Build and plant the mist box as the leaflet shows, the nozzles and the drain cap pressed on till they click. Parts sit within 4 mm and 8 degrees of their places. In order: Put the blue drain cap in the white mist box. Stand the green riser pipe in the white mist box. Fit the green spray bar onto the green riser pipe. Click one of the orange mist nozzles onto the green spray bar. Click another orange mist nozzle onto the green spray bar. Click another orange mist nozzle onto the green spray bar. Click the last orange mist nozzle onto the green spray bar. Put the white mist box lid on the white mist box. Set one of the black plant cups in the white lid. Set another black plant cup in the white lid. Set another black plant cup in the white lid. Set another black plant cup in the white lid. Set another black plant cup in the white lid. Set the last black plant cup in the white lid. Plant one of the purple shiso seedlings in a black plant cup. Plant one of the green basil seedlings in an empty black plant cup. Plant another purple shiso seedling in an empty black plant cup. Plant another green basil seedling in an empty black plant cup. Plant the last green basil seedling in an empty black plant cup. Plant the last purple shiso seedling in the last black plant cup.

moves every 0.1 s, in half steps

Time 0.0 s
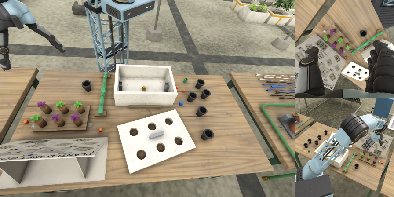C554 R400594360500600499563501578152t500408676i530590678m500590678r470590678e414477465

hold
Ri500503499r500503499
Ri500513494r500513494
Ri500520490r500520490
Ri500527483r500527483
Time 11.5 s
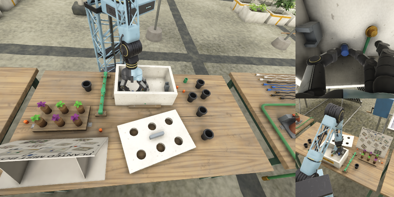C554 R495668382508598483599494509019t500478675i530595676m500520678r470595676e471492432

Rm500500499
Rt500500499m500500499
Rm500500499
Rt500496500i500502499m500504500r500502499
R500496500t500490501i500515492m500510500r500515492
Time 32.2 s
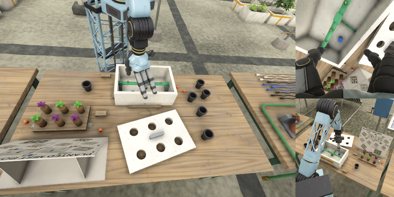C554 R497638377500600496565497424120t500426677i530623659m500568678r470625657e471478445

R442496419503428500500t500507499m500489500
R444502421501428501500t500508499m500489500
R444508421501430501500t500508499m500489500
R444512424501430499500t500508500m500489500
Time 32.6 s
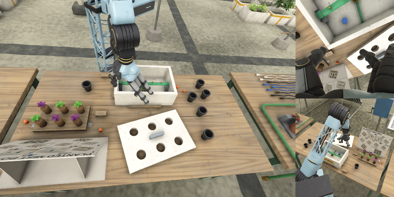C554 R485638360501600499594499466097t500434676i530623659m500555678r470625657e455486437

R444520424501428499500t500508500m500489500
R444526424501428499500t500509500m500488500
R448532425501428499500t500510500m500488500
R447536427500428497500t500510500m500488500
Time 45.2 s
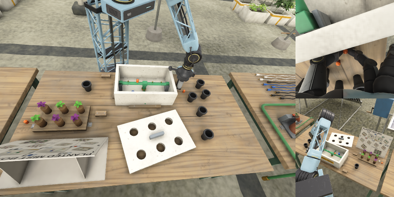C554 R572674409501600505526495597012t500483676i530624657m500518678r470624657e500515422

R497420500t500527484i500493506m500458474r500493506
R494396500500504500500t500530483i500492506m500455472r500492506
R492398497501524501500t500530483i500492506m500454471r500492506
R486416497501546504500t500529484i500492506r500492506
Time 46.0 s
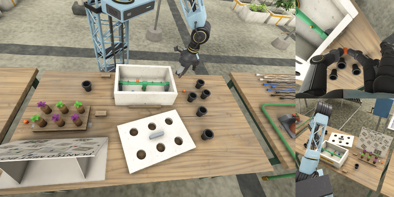C554 R568646408500600504572497569008t500485674i530606671m500517677r470606671e495493436

R482472495498576504500i500492504r500492504
R482472495498574504500
R479476495498574504500i500496502r500495502
R479478495498574504500i500496502r500496502
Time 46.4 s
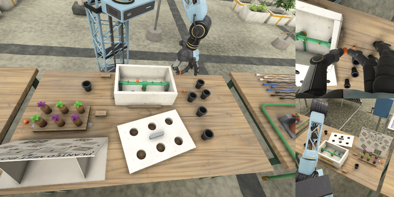C554 R565641408500600503597499522008t500485674i530598675m500517677r470597675e497485443

R476480495498574504500
R476480495498572504500
R472484494498572504500
R470488492498572504500
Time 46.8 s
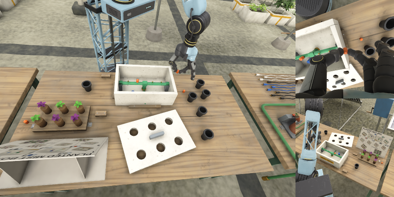C554 R559637406499600503595502470008t500485674i530595677m500517677r470594676e500480450

R470492492498574504500
R470492492498576504500
R469494494497576503500e508486520
R468496492497574503500
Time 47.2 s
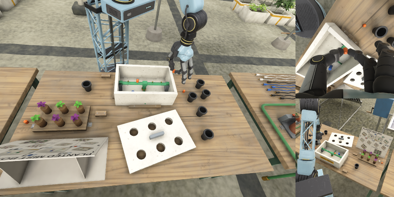C554 R553635405498600502567503426008t500485674i530595677m500517677r470594677e502477455

R468498492497574503500
R468502492497574503500
R469502494496576504500
R468502492496576504500
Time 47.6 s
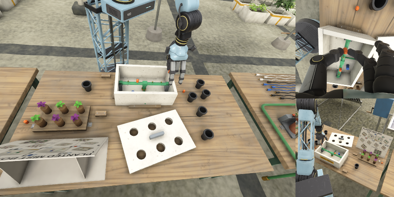C554 R546636403498600502519502402008t500485674i530595677m500517677r470594677e505475459

R469502494497576503500
R469504494497574503500
R468504492496574501500
R469504494494574503500
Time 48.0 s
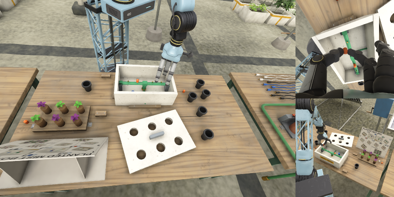C554 R540636402497600501466500406008t500485674i530595677m500517677r470594677e509475462

R468504492494576503500
R468506492497576503500
R468508492496576501500
R469508494494574503500
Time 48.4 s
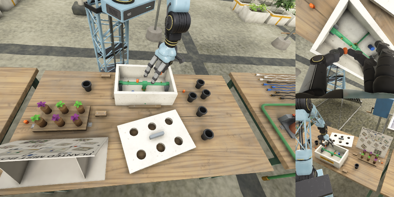C554 R533638400496600501422497437008t500485674i530595677m500517677r470594677e513475465

R469510494494574503500e520506506
R469514494496570501500
R466528491496558501500
R470540492496540501500
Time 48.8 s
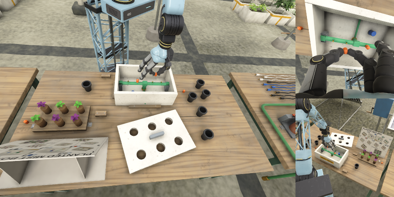C554 R527641399495600500402495481008t500485674i530595677m500517677r470594677e517477465

R483540497499520501500
R492530500500508500500
R497516500
hold
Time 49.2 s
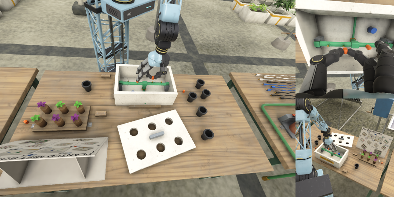C554 R524647398495600500401495491008t500485674i530595677m500517677r470594677e519481461

hold
hold
R506510500500500503500
R510520502503500506500
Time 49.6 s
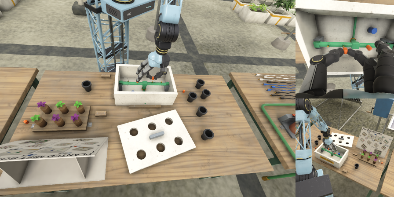C554 R525649398494600500401494491008t500485674i530595677m500517677r470594677e520482461

R510526502
R503524500
R497522500
R500522500
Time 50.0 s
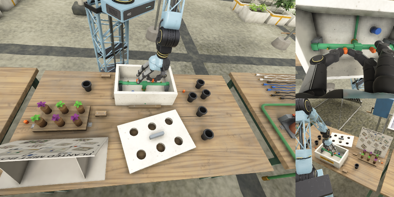C554 R526654399492600501401492491008t500485674i530595677m500517677r470594677e524486459

R501520499
R500520500
R500520500t500527485
Rt500528484m500454472
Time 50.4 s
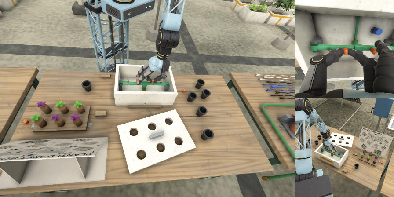C554 R526655398492600500401492491008t500486674i530595677m500518677r470594677e524487458

R500510503
R500508503
R500508500
R500506500
hold
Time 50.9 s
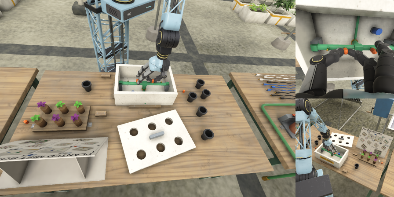C554 R526654398492600501401492491008t500486674i530595677m500518677r470594677e524487458

hold
R500504500t500515494m500474489
R500500500t500501500m500499500
Rt500499500m500500501
Rm500500499
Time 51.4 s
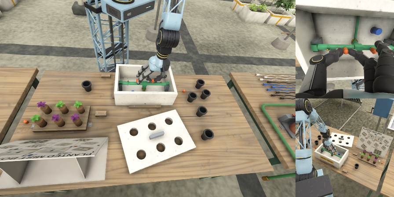C554 R526654398492600501401492491012t500484674i530595677m500520678r470594677e524486458

Rt500500499m500499499
R500500500t500499499m500500499
R500488500t500498500m500501500
R497476500t500498500
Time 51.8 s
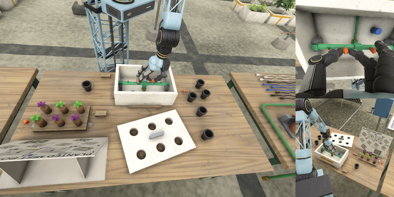C554 R526653398492600501401493491015t500483674i530595677m500521677r470594677e524486458

R496470498t500498500
R493474498t500496500i500510495r500510495
R496486498t500496501i500517491r500519490
Rt500496502i500522486r500523486
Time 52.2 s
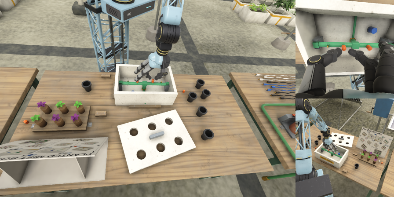C554 R525649398493600501401493491019t500479674i530607670m500521677r470609670e522483461

Rt500497502m500501501
R500500500t500497501i500513490r500509493
Rt500501500i500509493m500499500r500508493
Rt500505500m500495500
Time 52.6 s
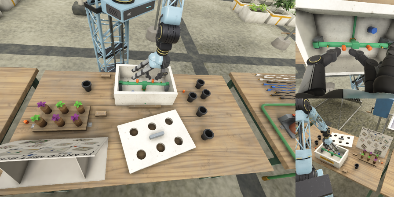C554 R525649398492600501401493491021t500477676i530624658m500521678r470622660e522483461

Rt500505500m500495500
Rt500505500m500495500
Rt500505500m500495500
Rt500505500m500495500
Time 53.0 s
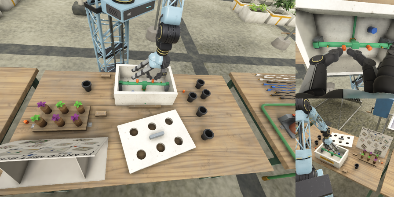C554 R525649398492600501401493491008t500484676i530625657m500515678r470622659e522483461

Rt500505500m500495500
Rt500505500m500495500
Rt500505500m500495500
Rt500501500m500498500
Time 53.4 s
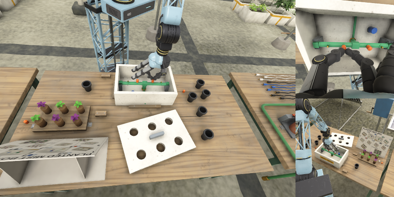C554 R525649398492600501401493491000t500489676i530625657m500510678r470622659e522483461

Rt500508497i500498502m500486494r500501499
R501508501t500519490i500495504m500470483r500498502
R503516500t500523488i500491508m500466479r500492506
R503522500t500516492m500475486r500489508
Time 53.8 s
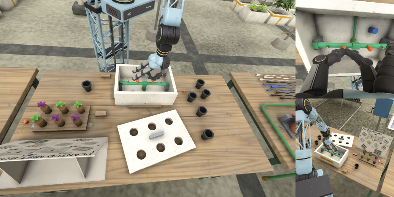C554 R525650398492600500401493491000t500492674i530618663m500506676r470615665e523484460

R501526501t500511495i500492506m500482491r500489508
R500532503t500507497i500493505m500488495r500499500
R500536503t500503500i500497502m500492498r500507495
R499530501t500501500i500500499m500493498r500512492
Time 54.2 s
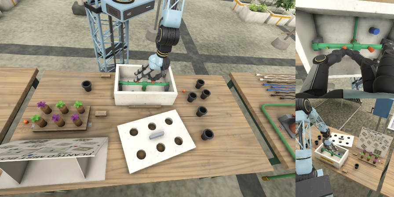C554 R525652398493600500401493491000t500493674i530611668m500509677r470608671e523485459

R499528501i500502498r500512491
R499518501i500504497r500509493
R499508501i500504497
R499502501i500503498r500500499
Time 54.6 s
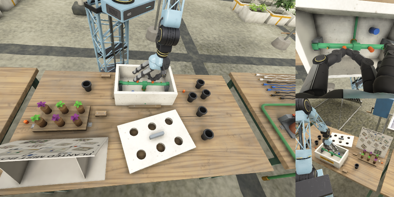C554 R525651398493600501401493491000t500492674i530615665m500509677r470618663e523485459

R499498501
R500498503i500502499
Rt500502500m500492497r500501500
R500500500t500503499m500491496
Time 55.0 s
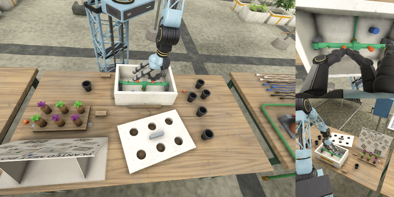C554 R525651398492600501401493491000t500491675i530618663m500509678r470618663e523484460

Rt500504499i500499500m500490496r500499501
Rm500490496
Rt500498500i500502498m500497498r500501499
R500494500t500486501i500506495m500511499r500506496
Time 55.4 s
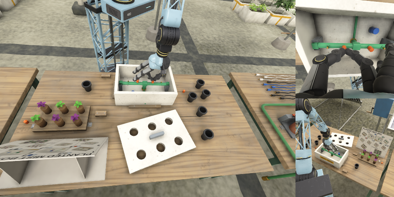C554 R525651398492600501401493491000t500489675i530618662m500510678r470618663e523484460

R500478500t500478501i500508494m500520500r500508494
R496458498t500480501m500519501
R469448488500508500500r500503497
R438448473500516500500m500505500
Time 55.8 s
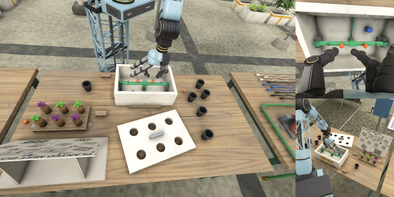C554 R521643397492600501400492495037t500469676i530625657m500529678r470624657e521480463

R405462458499524499500
R389478451499528499500
R381494448499532499500e446504458
R382500446500532500500e447510453
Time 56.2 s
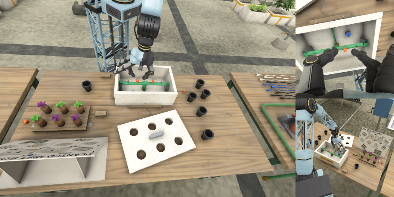C554 R499639387494600501401494515039t500468676i530625657m500530678r470625657e510478459

R381500448500532500500
R381500451500532500500
R381500448497532500500
R381502448497532500500
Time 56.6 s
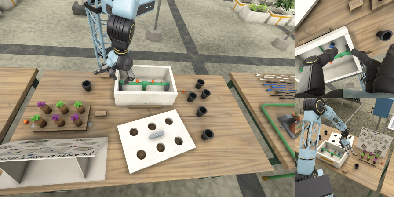C554 R474639376495600502407494537039t500468676i530625657m500530678r470625657e500481449

R381502448497532500500
R381500448499532501500
R382502449500532500500
R381500448499532499500
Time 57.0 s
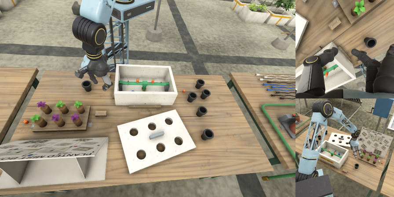C554 R450639366496600503418495557039t500468676i530625657m500530678r470625657e490487439

R381502448497532500500
R381500448499530501500
R384502448499530501500
R381502448499532499500e435546455
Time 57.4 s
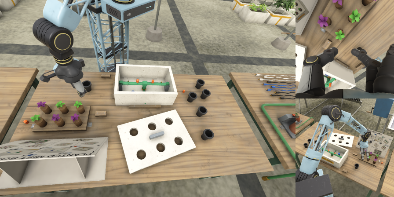C554 R426639355496600504433495574039t500468676i530625657m500530678r470625657e480496429

R380502449499532499500e429548457
R381500448499532501500
R382504446499532501500
R382508446499532501500
